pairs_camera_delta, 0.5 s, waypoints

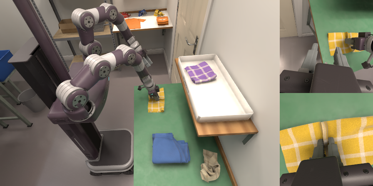R 130 40 1147, 42 63 66, -6 74 -67, 13. L 72 -220 1170, 63 74 21, -37 53 -76, 40. Base. Camera 1653, -7 -68 -73

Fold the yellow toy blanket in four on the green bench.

R: position x=+0 y=+2 z=+1 rotation rx=-0.3 ry=-0.3 rz=+0.3 grip=-5 | L: position x=+0 y=+0 z=+0 | base forward=+0 left=+0 turn_left=+0.0
